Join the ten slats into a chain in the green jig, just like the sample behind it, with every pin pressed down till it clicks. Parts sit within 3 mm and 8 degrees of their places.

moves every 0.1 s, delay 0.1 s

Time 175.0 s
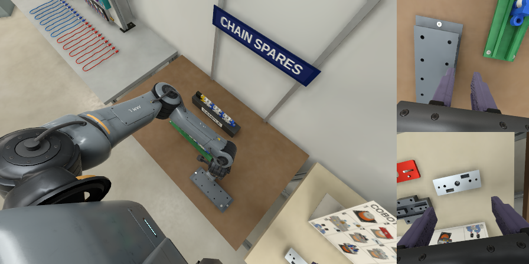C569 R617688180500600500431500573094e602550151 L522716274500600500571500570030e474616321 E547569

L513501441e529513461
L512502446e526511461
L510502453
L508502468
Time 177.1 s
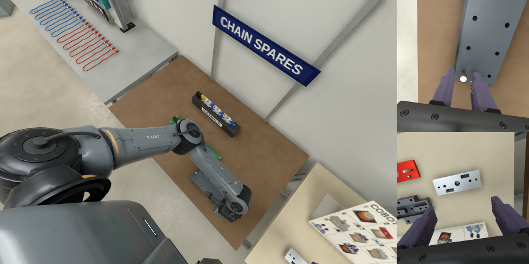C569 R617688180500600500431500573094e602550151 L530721238500600499571501571028e490626296 E547569

hold
hold
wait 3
L500492500
L500482501
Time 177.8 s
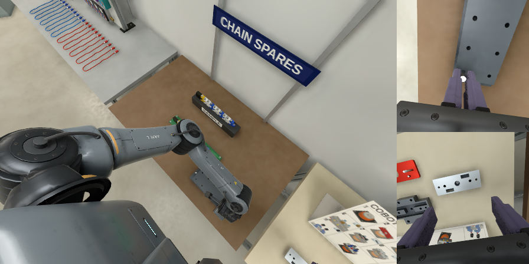C569 R617688180500600500431500573094e602550151 L530721238500600499571501571010e490626296 E547569

L500473502e508488508
L500469504e514478512
L497475514e512472519
L493486527e506470527
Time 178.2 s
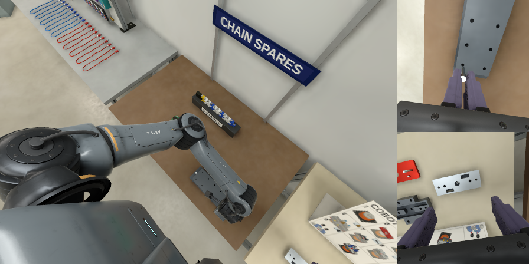C569 R617688180500600500431500573094e602550151 L530711239500600499571500571010e493620300 E547569

L489495543e494473536
L486499554e479480541
L485500559e469485542
L485500560e463488540
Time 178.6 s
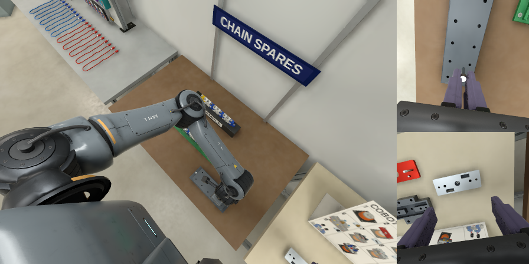C569 R617688180500600500431500573094e602550151 L526707253500600500571500571010e490609315 E547569

L485500560e459490536
L485500561e459488532
L484501561e462485527
L484502560e464484523
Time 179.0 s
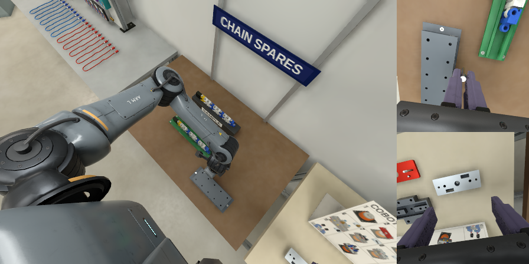C569 R617688180500600500431500573094e602550151 L519707283500600499571501571010e473603330 E547569

L486502555
L488503548
L492503533
L496502518
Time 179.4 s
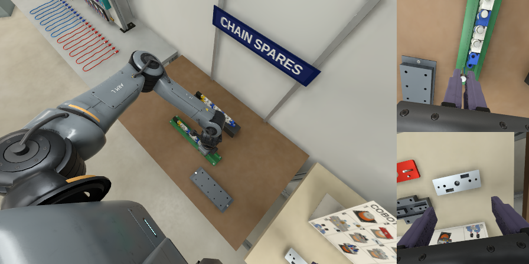C569 R617688180500600500431500573094e602550151 L512708307500600499571501571010e459598338 E547569

L498501507
hold
L500500500
hold
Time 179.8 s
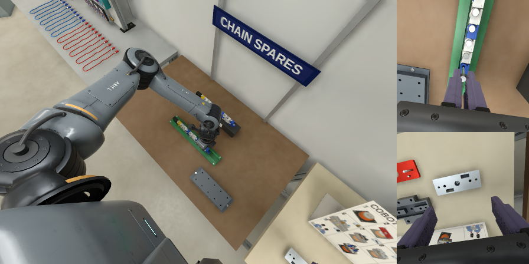C569 R617688180500600500431500573094e602550151 L511709312500600499571501571010e456597339 E547569

hold
L501503500
L502506499499500500500
L502507499
L501508500
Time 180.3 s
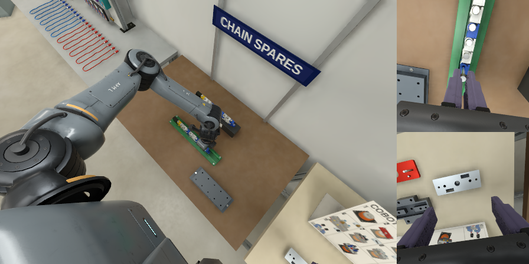C569 R617688180500600500431500573094e602550151 L512710312500600498571501571010e457598339 E547569

L500509501
L499510500
L500509500
L500507500500500500510
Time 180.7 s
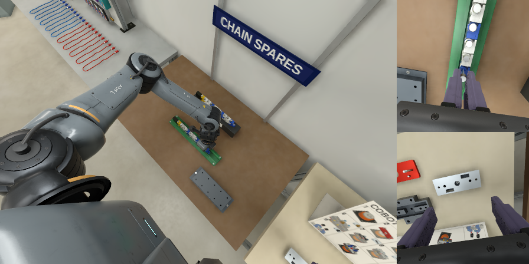C569 R617688180500600500431500573094e602550151 L512714312500600498571501571010e457600338 E547569

hold
hold
hold
hold
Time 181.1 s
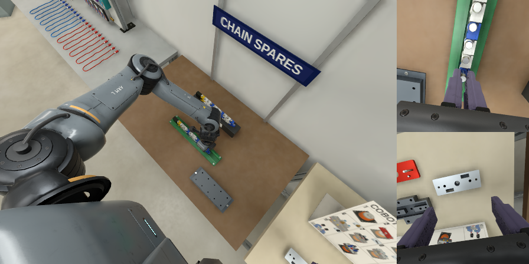C569 R617688180500600500431500573094e602550151 L512715312500600498571502571010e458601337 E547569

hold
hold
hold
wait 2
L500494500501500500500
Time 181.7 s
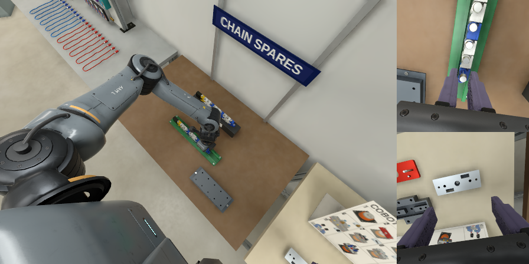C569 R617688180500600500431500573094e602550151 L512716312500600498571502571020e458601337 E547569

L500489500502500500479
L500491501
hold
hold
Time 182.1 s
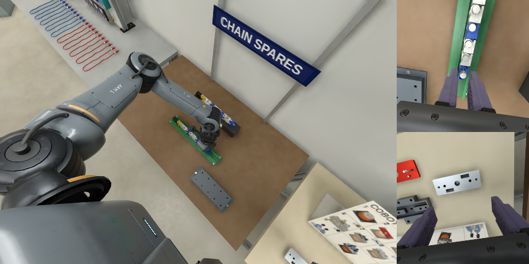C569 R617688180500600500431500573094e602550151 L511712312500600500571500571020e457599338 E547569

hold
hold
hold
hold
L500506499
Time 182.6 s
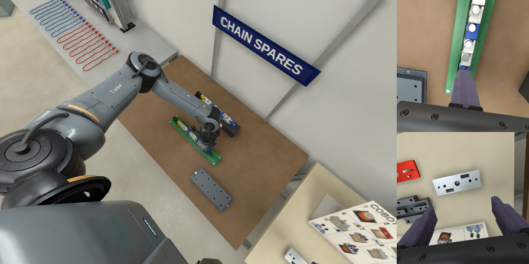C569 R617688180500600500431500573094e602550151 L511712312500600500571500571000e457599338 E547569

L500511500e503503498
L500513500e505504497
L499514500
L499514499
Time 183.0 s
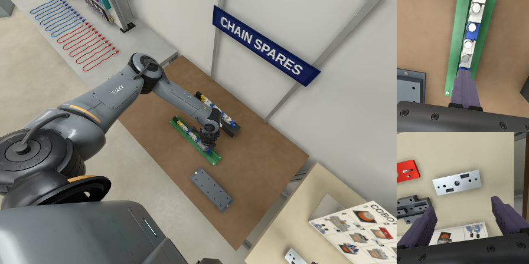C569 R617688180500600500431500573094e602550151 L512715312500600500571500571000e459600337 E547569

L499511500
L499508500
hold
hold
L499498500
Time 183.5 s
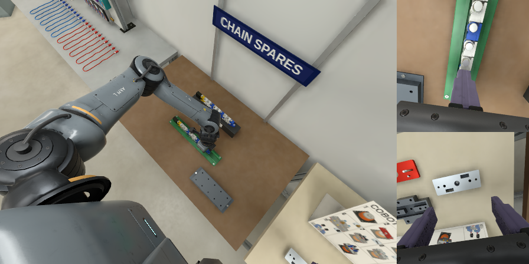C569 R617688180500600500431500573094e602550151 L512718312499600500571501571000e459602337 E547569

L499487499500500499540
L498472498501500497540
L495462498503500495540
L490460494506500492540e476478513
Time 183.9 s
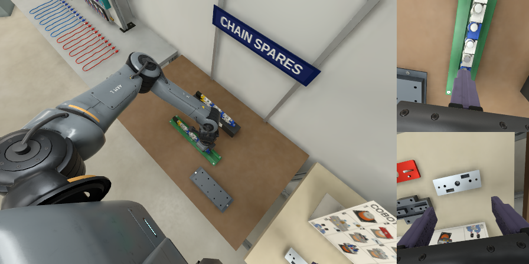C569 R617688180500600500431500573094e602550151 L511711312501600500571499571000e456599339 E547569

L487461491507500490540
L486467490508500489538
L487475491507500489500
L490484493505500491500
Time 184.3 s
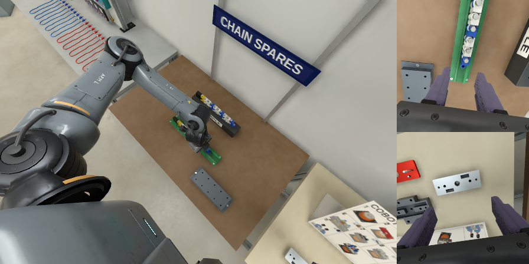C569 R617688180500600500431500573094e602550151 L506695308515598511569482570050e444591343 E547569

L493490496504500495500
L497496498502500498500
hold
hold
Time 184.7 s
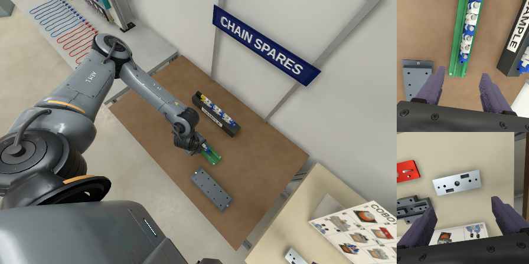C569 R617688180500600500431500573094e602550151 L503690306524596516567471568059e438590344 E547569

L500500500
hold
hold
hold
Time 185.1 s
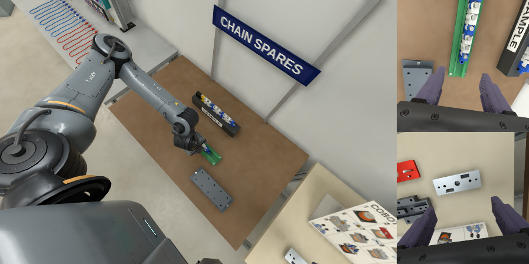C569 R617688180500600500431500573094e602550151 L503690306524596516567471568059e438590344 E547569

hold
hold
hold
hold
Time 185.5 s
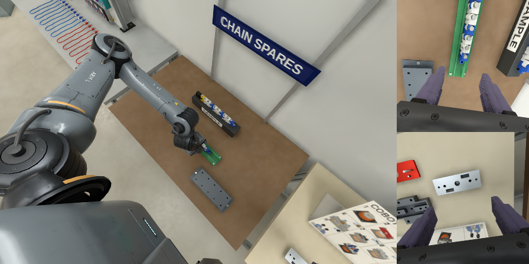C569 R617688180500600500431500573094e602550151 L503690306524596516567471568059e438590344 E547569

done
